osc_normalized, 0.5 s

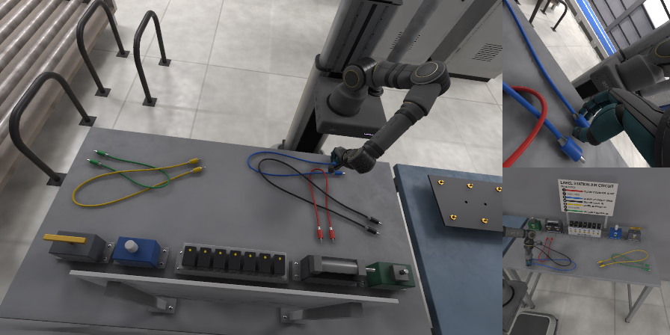R 350 -52 13, -1 13 -99, -100 -8 0, 22, tips 12 22 104, 20 57 105, 5 56 105. Base. Camera 906 -431 825, -52 6 -85, -7 99 11

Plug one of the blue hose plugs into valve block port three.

[0.000, 0.000, 0.000, 0.000, 0.000, 0.000, 0.73, 0.000, 0.037, 0.000, -0.003, -0.045, 0.004, 0.000, -0.037, 0.000, 0.000, 0.000, 0.000]
